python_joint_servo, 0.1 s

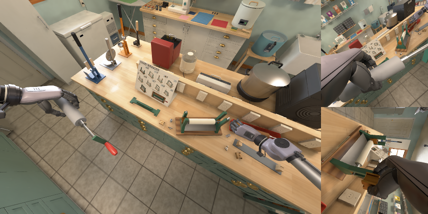R joints -24 74 101 134 -15 -138, 473 -501 234, 79 -23 -56, 27 96 -1, 29, tips 15 25 124, 22 68 125, 5 69 125, -12 64 122, -31 63 109. L joints 26 73 119 100 -84 -2, 440 380 508, -9 -11 -99, -76 64 0, 38, tips 15 -19 125, 23 -72 126, 5 -73 126, -13 -73 121, -33 -71 109. Torso joints 796. Base. Head 0 60. Camera 226 0 902, 50 0 -87, 0 -100 0
right.servo_j([-0.427, 1.295, 1.760, 2.333, -0.261, -2.412])
right.gripper.move(0.029)
right.move_thumb(0.015, 0.025, 0.124)
right.move_index(0.022, 0.068, 0.125)
right.move_middle(0.005, 0.069, 0.125)
right.move_ring(-0.012, 0.064, 0.122)
right.move_little(-0.031, 0.063, 0.109)
left.servo_j([0.451, 1.283, 2.084, 1.751, -1.465, -0.032])
left.gripper.move(0.038)
left.move_thumb(0.015, -0.019, 0.125)
left.move_index(0.023, -0.072, 0.126)
left.move_middle(0.005, -0.073, 0.126)
left.move_ring(-0.013, -0.073, 0.121)
left.move_little(-0.033, -0.071, 0.109)
torso.move(0.796)
base.move(0.000, 0.000, 0.000)
head.move(0.000, 1.048)

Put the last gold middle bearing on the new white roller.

right.servo_j([-0.324, 1.307, 1.712, 2.322, -0.427, -2.394])
right.gripper.move(0.014)
right.move_thumb(0.017, 0.043, 0.119)
right.move_index(0.021, 0.057, 0.123)
right.move_middle(0.005, 0.062, 0.123)
right.move_ring(-0.012, 0.061, 0.121)
right.move_little(-0.032, 0.063, 0.109)
left.servo_j([0.462, 1.277, 2.081, 1.750, -1.477, -0.031])
left.gripper.move(0.023)
left.move_thumb(0.018, -0.044, 0.119)
left.move_index(0.023, -0.059, 0.123)
left.move_middle(0.005, -0.065, 0.123)
left.move_ring(-0.015, -0.070, 0.121)
left.move_little(-0.035, -0.070, 0.109)
